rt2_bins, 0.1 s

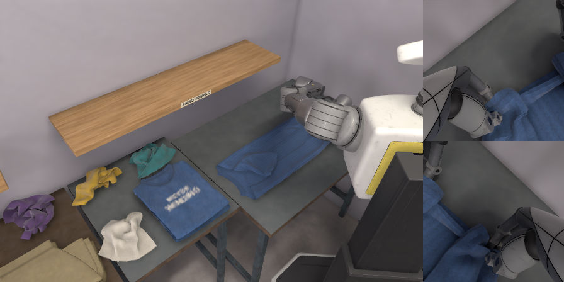R 644 -16 18, -18 15 -97, 76 -60 -24, 0, tips 18 47 132, 25 64 135, 6 63 134, -11 59 132. L 774 112 19, -17 16 -97, -71 66 24, 1, tips 18 -46 132, 25 -62 135, 6 -64 135, -11 -60 132. Base. Camera -689 521 1139, 74 5 -67, 7 -100 0

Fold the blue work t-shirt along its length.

0 128 128 131 126 126 128 255 128 128 128 128 127 128 128 128 128 128 128 128 129 128 131 126 126 127 255 128 128 128 128 128 128 128 128 128 128 128 128 128 128 128
